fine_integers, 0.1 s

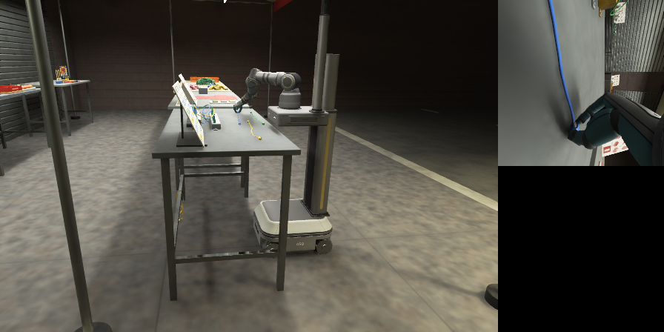R 311 -588 832, -5 -64 -77, 100 -8 0, 3, tips 13 28 105, 13 49 106, 5 37 62. Base. Camera 621 1943 1203, -15 -94 -31, -99 15 2
31109,-58768,83199,18988,17546,-6926,283,1281,2751,10453,1339,4917,10612,550,3671,6152,0,0,0

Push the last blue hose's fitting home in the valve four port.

31067,-58792,84560,18999,17565,-6942,0,1451,4531,9786,1688,3126,9869,550,3671,5852,1,5,0
